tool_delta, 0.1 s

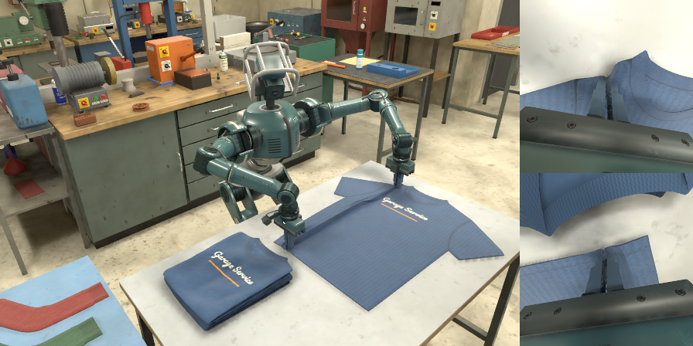R 67 909 1140, 1 100 -1, -61 1 79, 4. L 554 909 1523, 0 100 -1, 61 -1 -79, 6. Base. Camera 1724, -2 48 88, 100 4 0

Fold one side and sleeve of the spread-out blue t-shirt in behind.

R501501502500500500496 L500500501500500500494
